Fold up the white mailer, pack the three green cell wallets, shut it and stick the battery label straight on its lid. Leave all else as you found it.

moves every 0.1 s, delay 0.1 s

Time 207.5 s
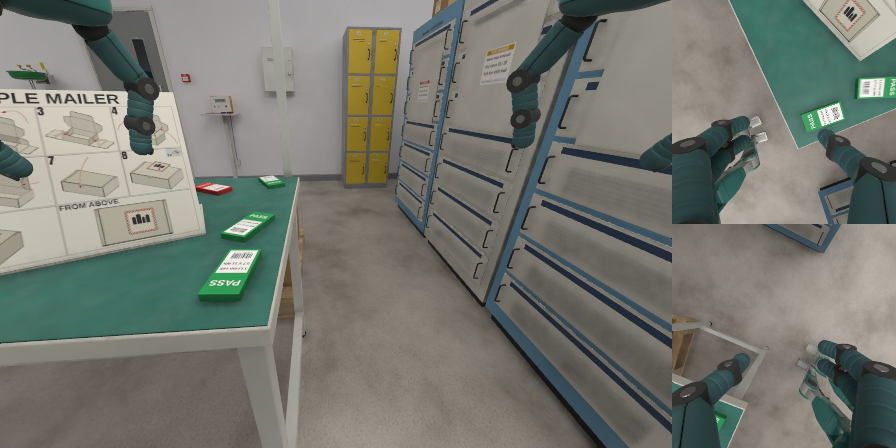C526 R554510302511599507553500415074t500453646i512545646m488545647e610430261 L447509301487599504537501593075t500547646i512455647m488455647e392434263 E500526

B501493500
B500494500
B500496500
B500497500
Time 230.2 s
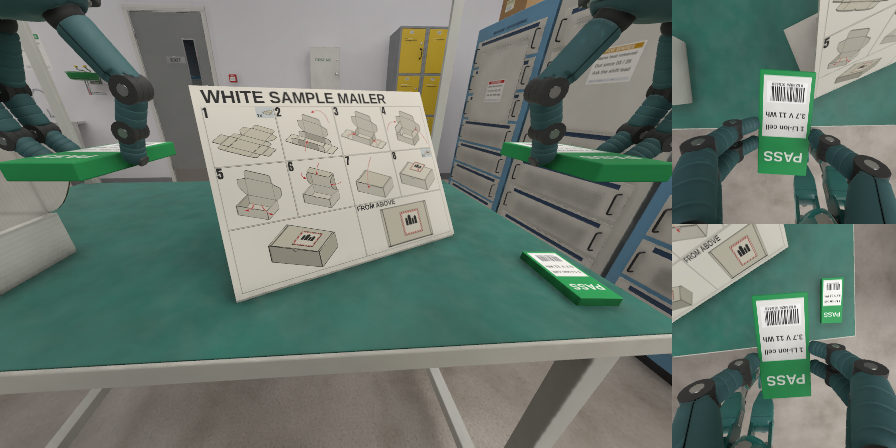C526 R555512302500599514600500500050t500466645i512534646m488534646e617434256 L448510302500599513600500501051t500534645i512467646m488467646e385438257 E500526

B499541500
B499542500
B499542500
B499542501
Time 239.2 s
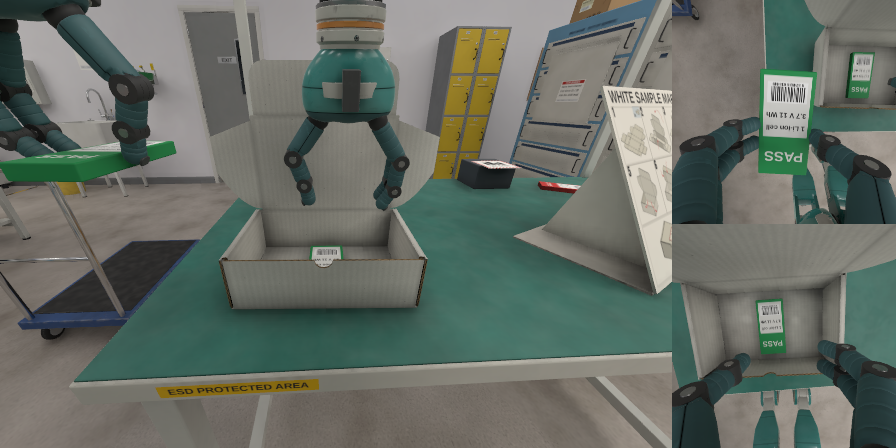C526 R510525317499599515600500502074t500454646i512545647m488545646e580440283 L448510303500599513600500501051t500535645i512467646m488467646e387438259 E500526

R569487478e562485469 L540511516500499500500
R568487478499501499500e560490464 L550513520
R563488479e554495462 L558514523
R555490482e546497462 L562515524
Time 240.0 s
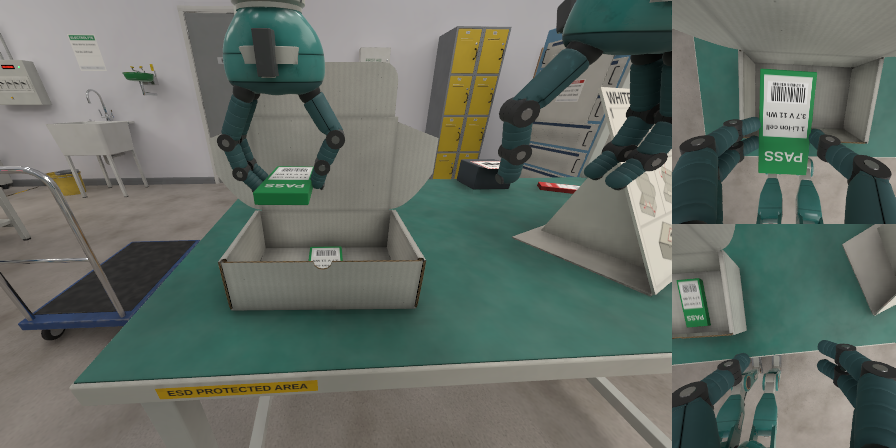C526 R555516302500599514600500501074t500454646i512545647m488545646e617435257 L491522320499599513600501502051t500535645i512467646m488467646e427447285 E500526

R500500500 L508516510
hold
hold
hold
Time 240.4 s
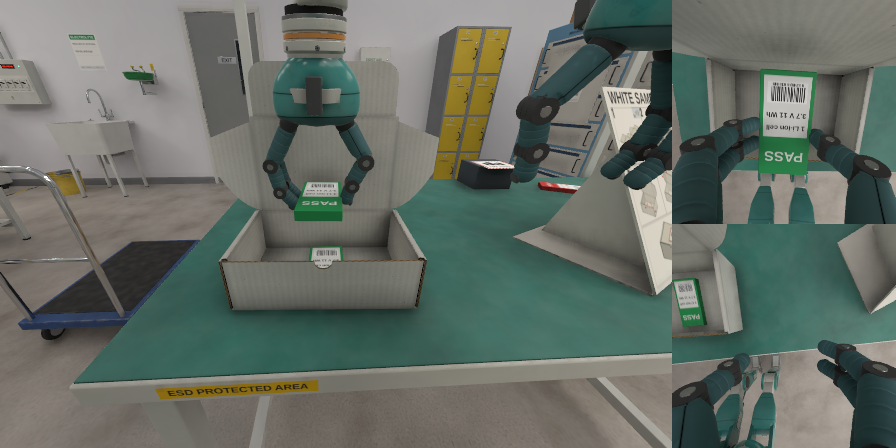C526 R555516302500599514600500500074t500454646i512545647m488545646e617435256 L495527324499599514600501502051t500535645i512467646m488467646e430450287 E500526

hold
hold
L501510500500499499500
L503521500
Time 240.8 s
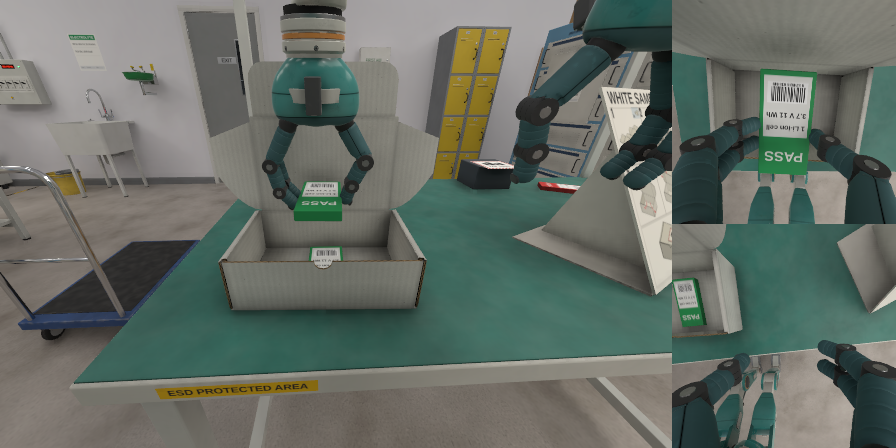C526 R555516302500599514600500500074t500454646i512545647m488545646e617435256 L495529324500599514600500503051t500535645i512467646m488467646e430450287 E500526

L503531499
L503536499
L502537499e507518504
L501534499e507516503
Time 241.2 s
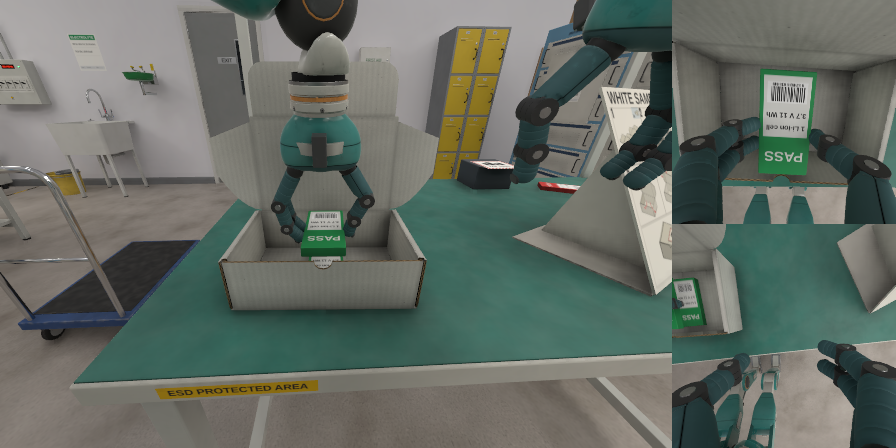C526 R555516302500599514600500500074t500454646i512545647m488545646e617435257 L496544324500599514600500503051t500535645i512467646m488467646e433458289 E500526

L500525500
L500517500
L500512500
L500509500
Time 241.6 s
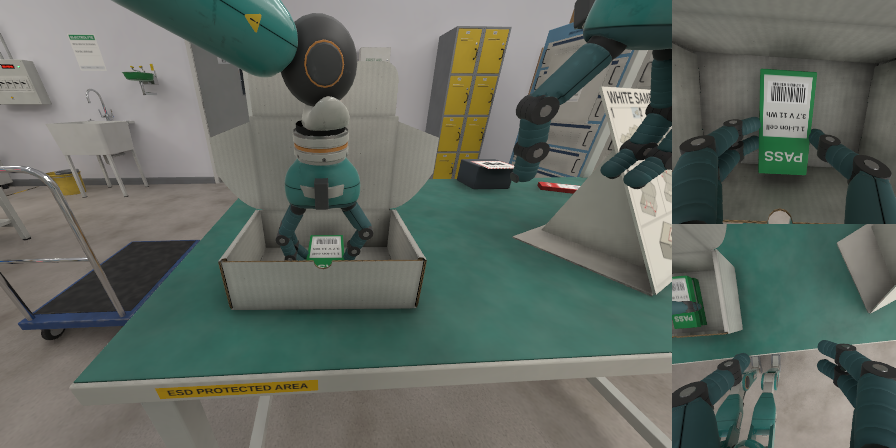C526 R555516302500599514600500500074t500454646i512545647m488545646e617435257 L496552324500599514600500503051t500535645i512467646m488467646e434463289 E500526

hold
L500501500
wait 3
Lt500488498i500511498m500509499
L500498500t500496500i500504500m500503500
L500491499t500501500i500499500m500499500
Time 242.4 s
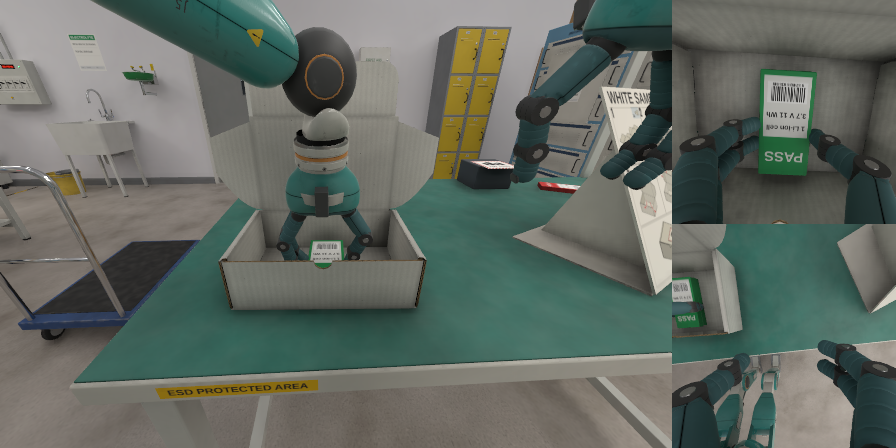C526 R555516302500599514600500500074t500454646i512545647m488545646e617435257 L496553324500599514600500503052t500536646i512467646m488467646e434464289 E500526

L500482499t500502500i500498500m500498500
L500468499t500503500i500497500m500497500
L498456497t500504500i500496500m500496500
L491447494499501500500t500509500i500490500m500490500
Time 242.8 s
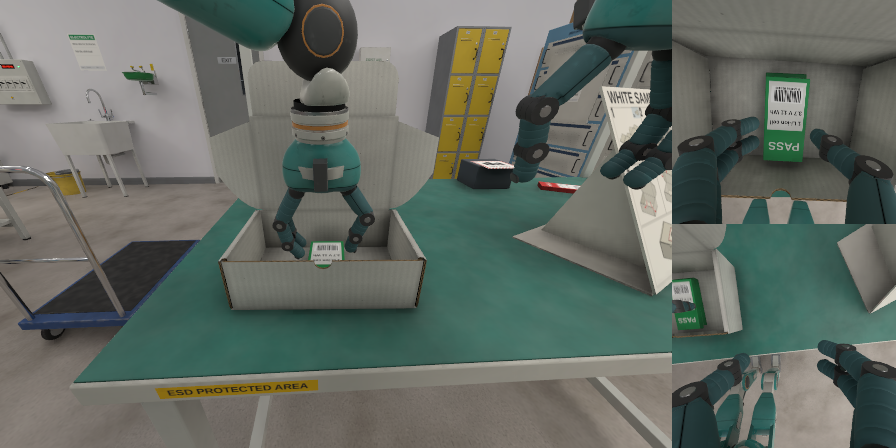C526 R555516302500599514600500500074t500454646i512545647m488545646e617435257 L496540323500599514600500503058t500539646i512464646m488464646e432456288 E500526

L480445488
L459458480i500493500e456467481
L441474472500501500500
L432483468
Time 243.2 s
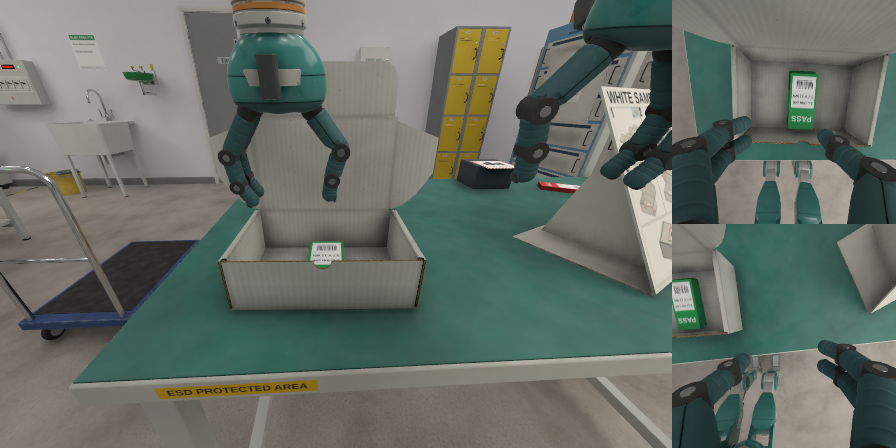C526 R555516302500599514600500500074t500454646i512545647m488545646e617435257 L480522315500599514600499502074t500546646i512456646m488456646e413443280 E500526

L431484467499501501500
L436486469499501501500
L443488473
L455491479
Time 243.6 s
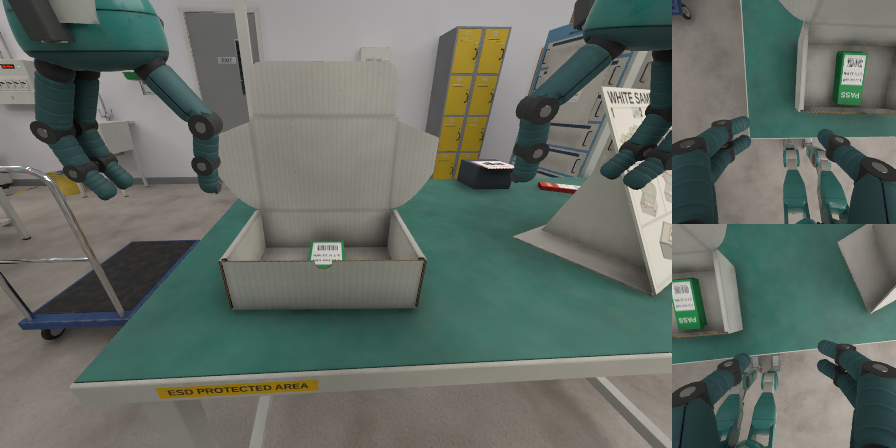C526 R555516302500599514600500500074t500454646i512545647m488545646e617435257 L453516301500599514600499501074t500546646i512455646m488455646e388440261 E500526

L467493485499501500500e475498469
L482496492e488496482
Le496498494
L500500500
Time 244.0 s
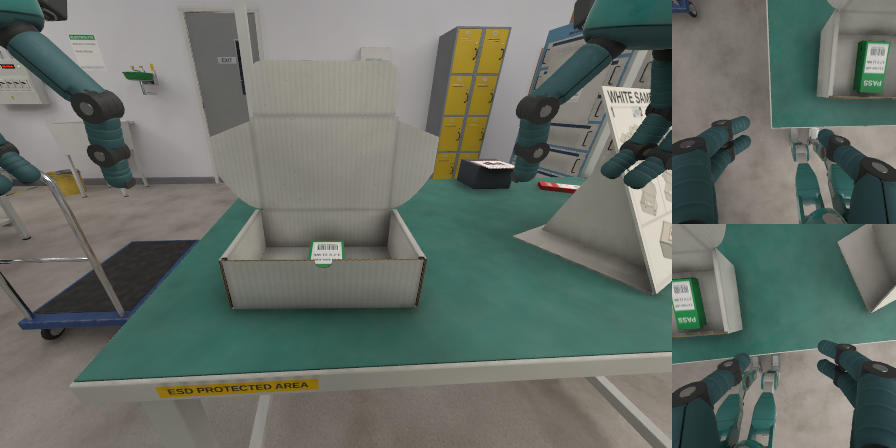C526 R555515302500599514600500500074t500454646i512545647m488545646e617435257 L444513297501599514600499500074t500546646i512455646m488455646e381439252 E500526

hold
hold
B500498500
B500496499
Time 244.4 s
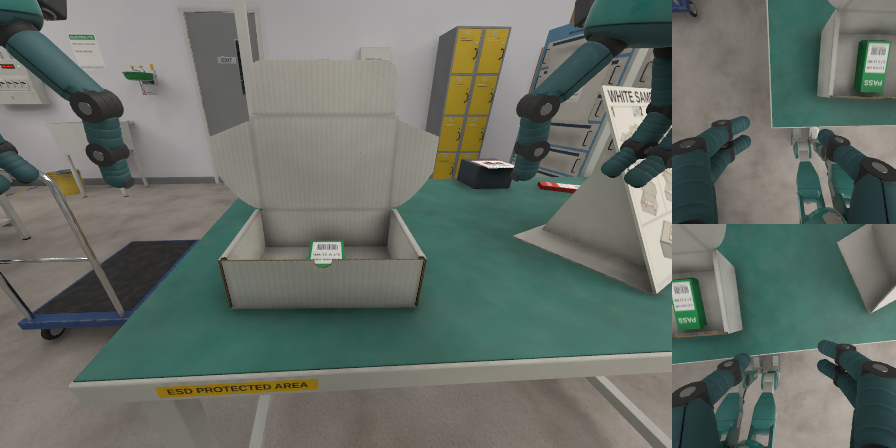C526 R555515302500599514600500500074t500454646i512545647m488545646e617435257 L444514297501599514600499500074t500546646i512455646m488455646e381439253 E500526

B501492498
B502489498
B502486498
B502483497
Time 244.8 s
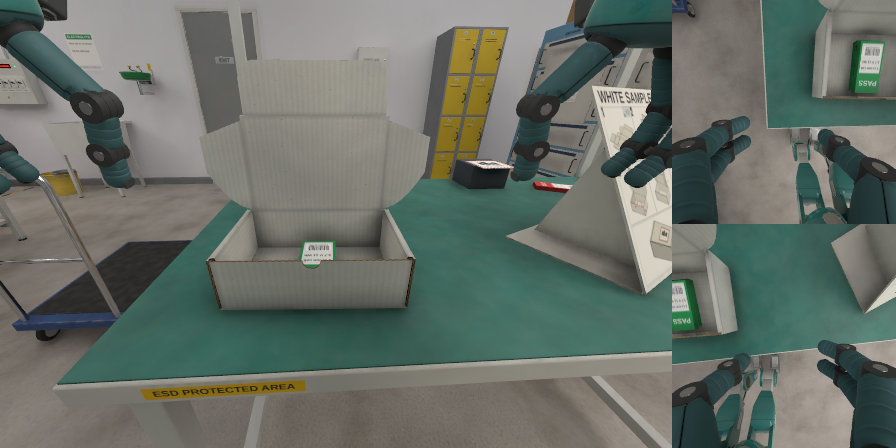C526 R555515302500599514600500500074t500454646i512545647m488545646e617435257 L444514297501599514600499500074t500546646i512455646m488455646e381439253 E500526

B502479496
B502477495
B502474495
B503472495
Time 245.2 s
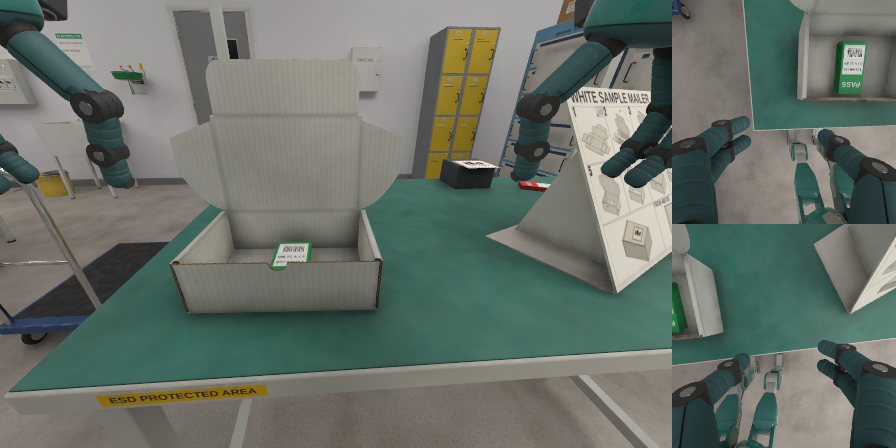C526 R555515302500599514600500500074t500454646i512545647m488545646e617435257 L444514297501599514600499500074t500546646i512455646m488455646e381439253 E500526

B503470494
B503468494
B503466494
B504464493
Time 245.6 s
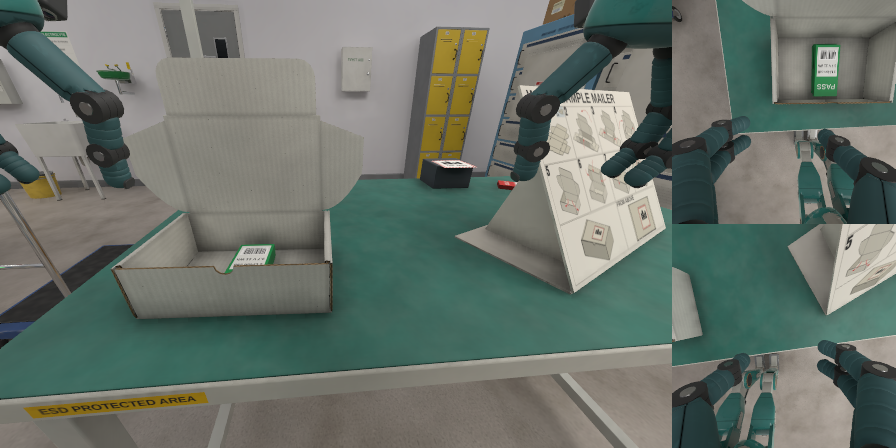C526 R555515302500599514600500500074t500454646i512545647m488545646e617435257 L444514297501599514600499500074t500546646i512455646m488455646e381439253 E500526

B504463493
B504462493
B504461493
B504461492
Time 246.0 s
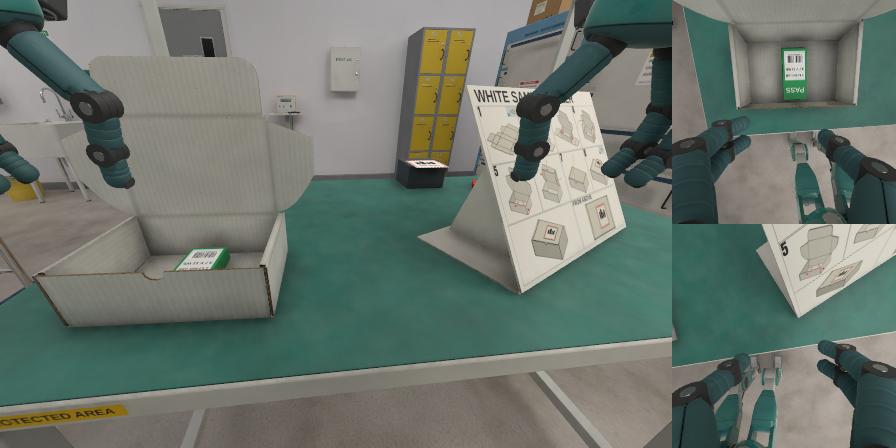C526 R555515302500599514600500500074t500454646i512545647m488545646e617435257 L444514297501599514600499500074t500546646i512455646m488455646e381439253 E500526

B504461492
B504460492
B504460493
B504461493
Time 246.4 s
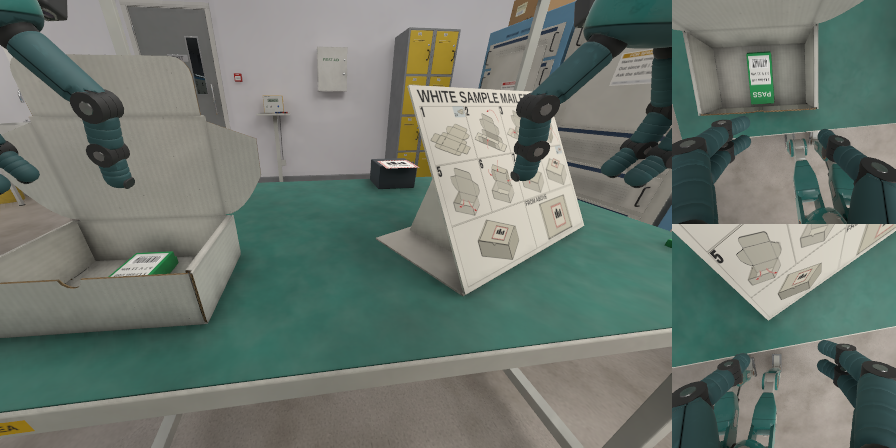C526 R555515302500599514600500500074t500454646i512545647m488545646e617435257 L444514297501599514600499500074t500546646i512455646m488455646e381439253 E500526

B504462493
B503463493
B503465493
B503466493
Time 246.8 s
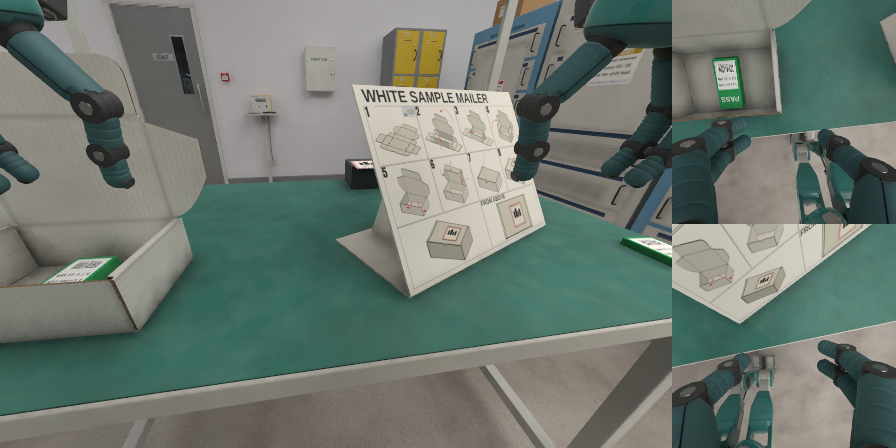C526 R555515302500599514600500500074t500454646i512545647m488545646e617435257 L444514297501599514600499500074t500546646i512455646m488455646e381439253 E500526

B504468494
B503470494
B503472495
B503474495
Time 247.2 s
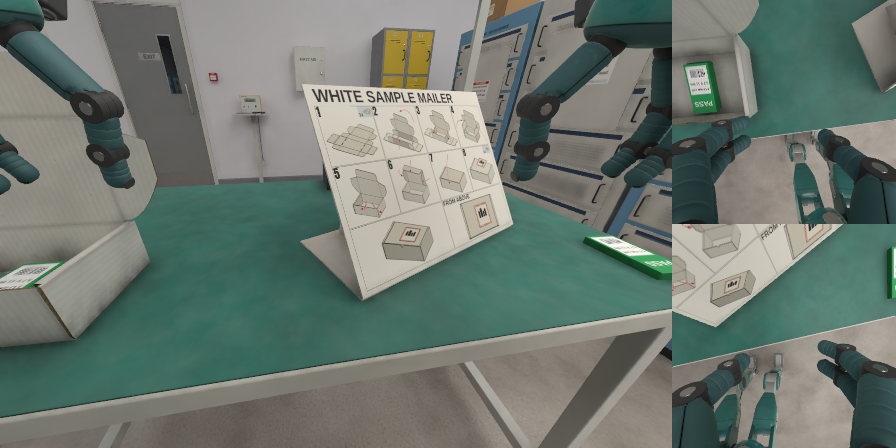C526 R555516302500599514600500500074t500454646i512545647m488545646e617435257 L444514297501599514600499500074t500546646i512455646m488455646e381439253 E500526

B502477496
B502480496
B502483497
B502486497
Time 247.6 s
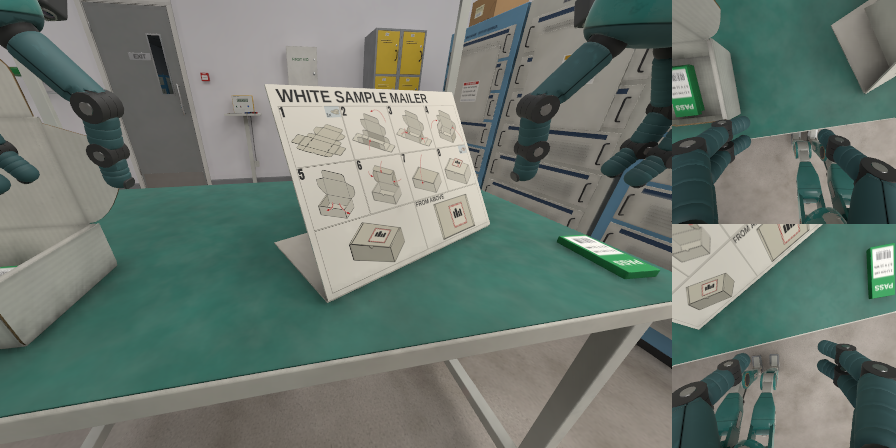C526 R555515302500599514600500500074t500454646i512545647m488545646e617435257 L444513297501599514600499500074t500546646i512455646m488455646e381439253 E500526

B501489498
B501492498
B500495499
hold
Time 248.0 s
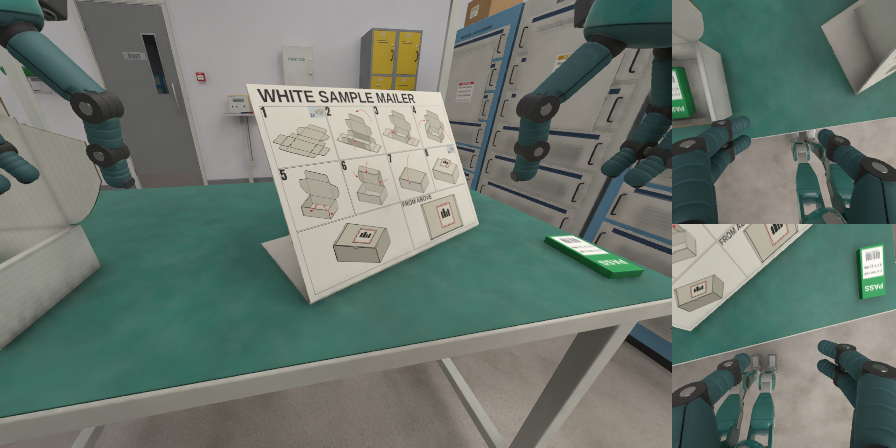C526 R555515302500599514600500500074t500454646i512545647m488545646e617435257 L444513297501599514600499500074t500546646i512455646m488455646e381439253 E500526

hold
hold
hold
hold
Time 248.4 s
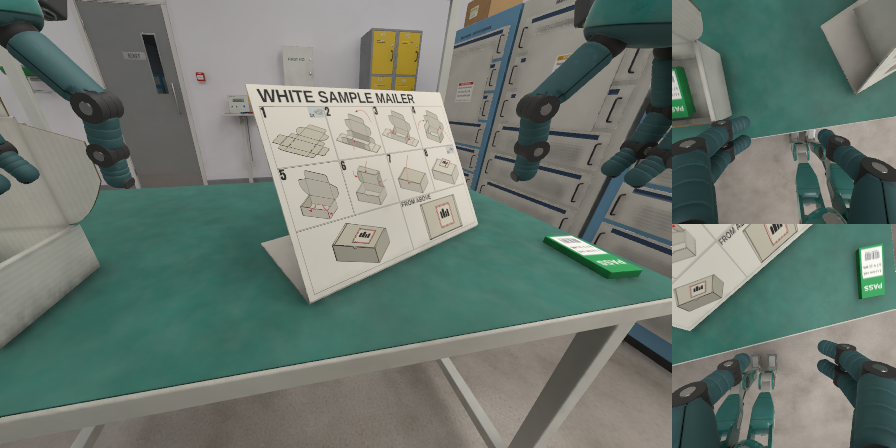C526 R555515302500599514600500500074t500454646i512545647m488545646e617435257 L444514297501599514600499500074t500546646i512455646m488455646e381439253 E500526

R511502506500499500500
R522505513
R534508520500498500500
R544510525500497500500
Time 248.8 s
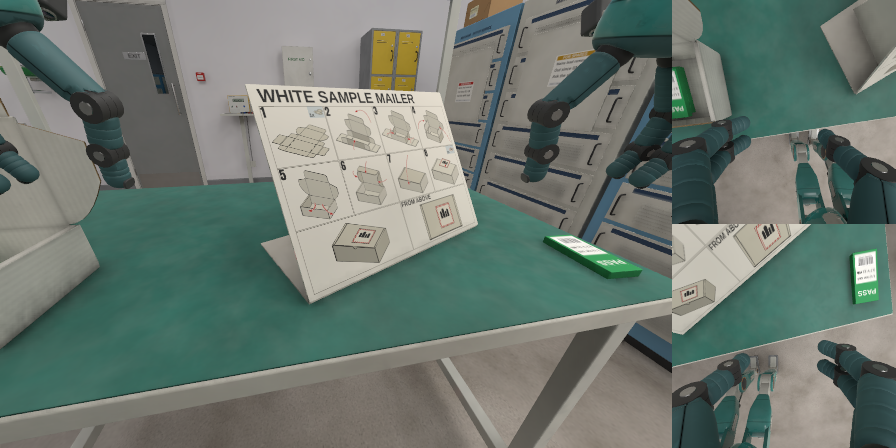C526 R564517307499599514600500502074t500454646i512545647m488545646e621438254 L444514297501599514600499500074t500546646i512455646m488455646e381439253 E500526

R553512530500496500500
R558513534500496500500e509510493
R560514535500496500500e505508497
R560513535500496500500
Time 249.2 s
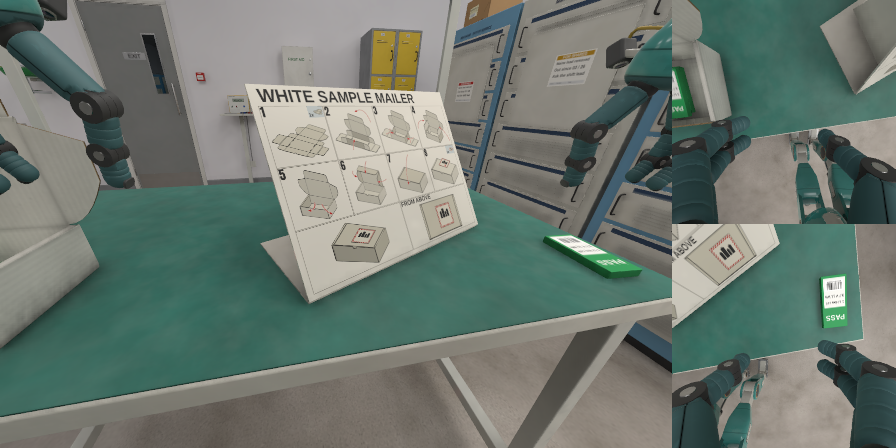C526 R588523321498599513600501508074t500454646i512545647m488545646e625443251 L444513297501599514600499500074t500546646i512455646m488455646e381439253 E500526

R556513532500496500500
R549515528500497499500
R533520520501498499500
R517524511
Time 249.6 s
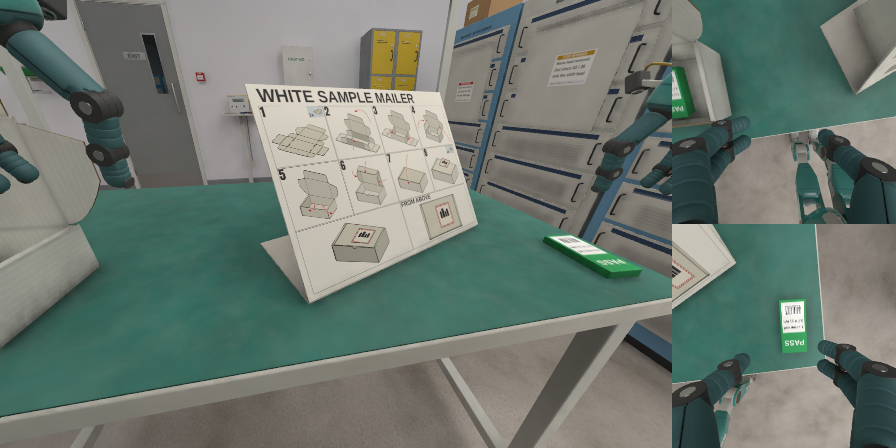C526 R608530333498599513599501512074t500454646i512545647m488545646e624449255 L444513297501599514600499500074t500546646i512455646m488455646e381439253 E500526

R506517504
hold
hold
hold
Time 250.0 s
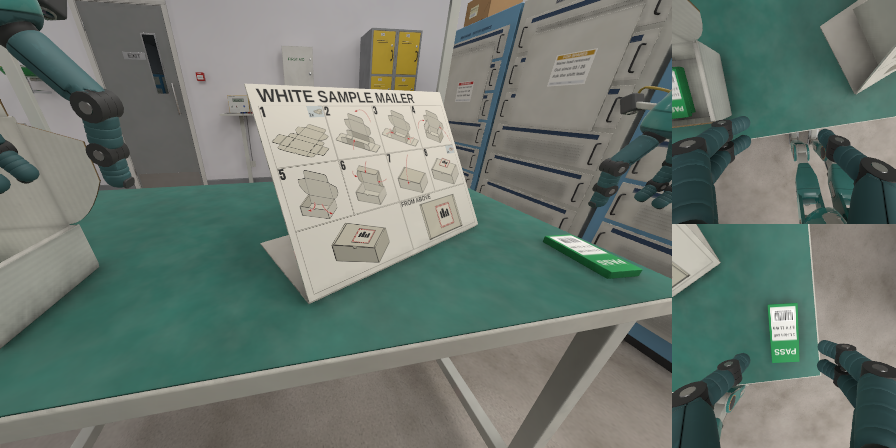C526 R610534334498599514599500512074t500454646i512545647m488545646e624451256 L444513297501599514600499500074t500546646i512455646m488455646e381439253 E500526

R501511500
R501523501
R501534501
R501538501
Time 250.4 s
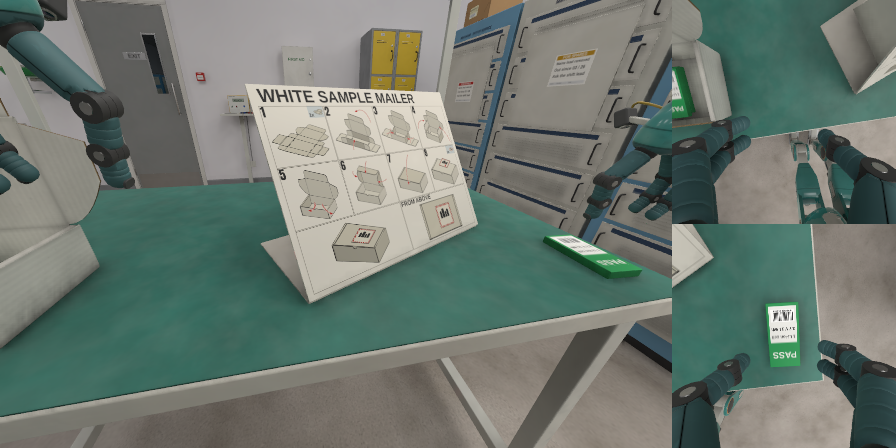C526 R610543335498599514599500512074t500454646i512545647m488545646e623455258 L444514297501599514600499500074t500546646i512455646m488455646e381439253 E500526

R500537501
R500531501e495512508
R500524500
R501518500
